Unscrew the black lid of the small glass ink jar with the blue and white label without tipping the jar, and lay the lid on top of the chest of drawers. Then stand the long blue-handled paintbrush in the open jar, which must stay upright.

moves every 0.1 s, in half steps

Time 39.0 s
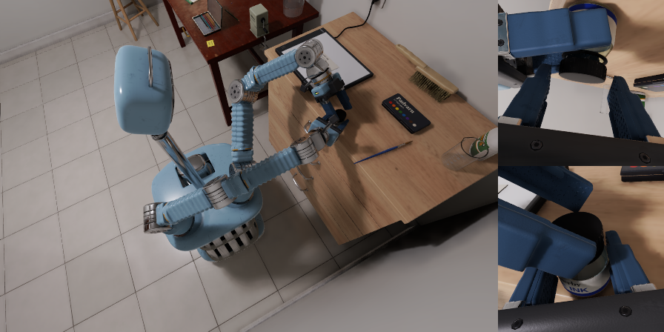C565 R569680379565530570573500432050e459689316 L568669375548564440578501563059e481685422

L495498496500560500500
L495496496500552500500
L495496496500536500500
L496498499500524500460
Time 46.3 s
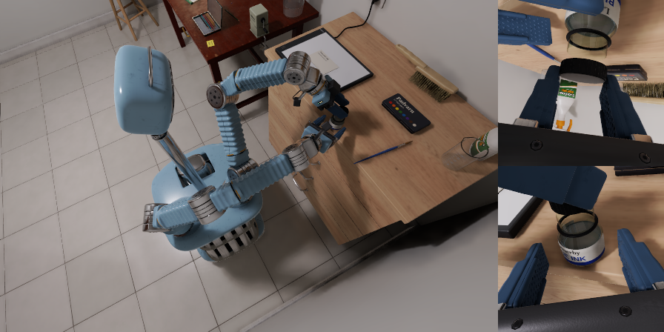C565 R561678370567530568572500430072e449675298 L569665376574564479526501597042e461669407

R421468414499516502500 L518492481501476498500
R415468407499520502500 L528496470502466501500e507456445
R412472402499522502500 L536500460500458500500
R410480403497524501500 L539510457500454500500
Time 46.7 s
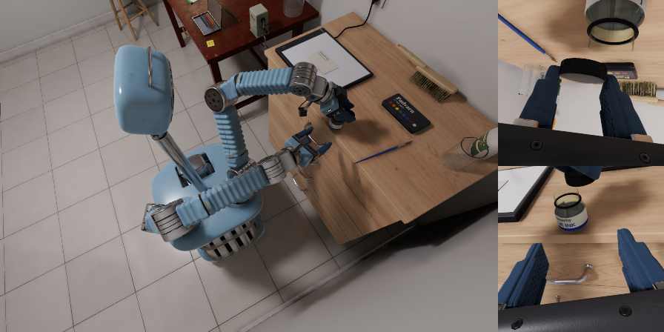C565 R545672353575530559562500422072e428660285 L574664370576565495506500600042e462661397

R409486405499526504500 L539522459501454498500
R407492406499526504500 L535534464501460498500
R405496405499526504500 L529544468501464498500
R402500407499528504500 L525552473500468500500
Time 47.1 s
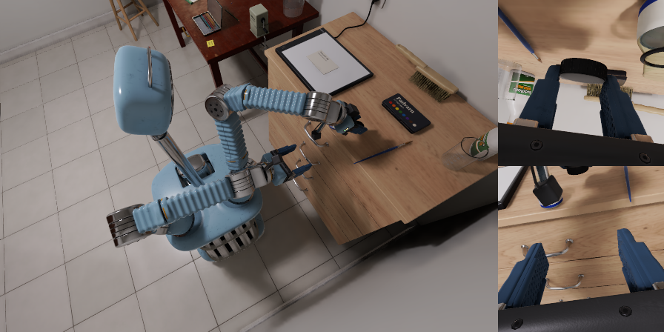C565 R527671334584531545547500412072e402651281 L582671363575564517478500598042e466653382

R402498407499528504500 L520552475500472500500
R402498407499528504500 L515544482500480500500
R400498406499528504500 L507534488501488498500
R400500406499528502500 L501522496
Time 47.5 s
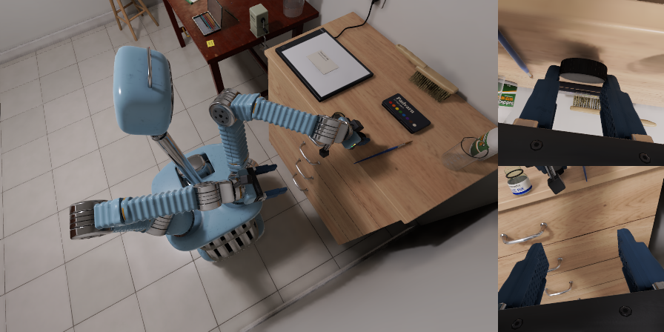C565 R509671316590532529530501405072e377648286 L585680359571564528464500593042e470650375

R400500406499528502500 L498512499
R403500409499526504500 L497504501498500499517
R409498416499524504500e409522575
R425498430499520502500e432522564
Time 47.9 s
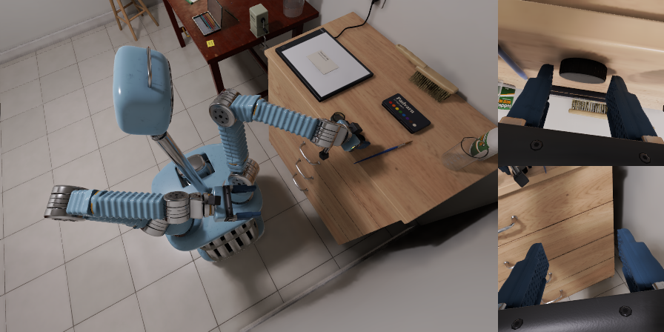C565 R490671298593533512512501401072e355651299 L585683359572564528463501593060e470650374

R450498452499514502500e458516544
R470496472499508502500e477510523
hold
hold
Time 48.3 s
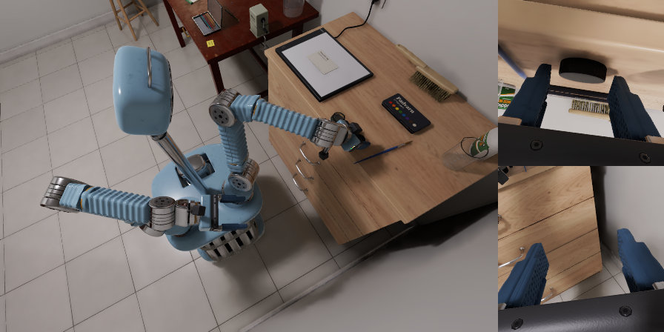C565 R483671292594534505506500400072e350654305 L585683359572564528463501593059e470650374

hold
hold
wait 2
R501496503 L500498500
hold
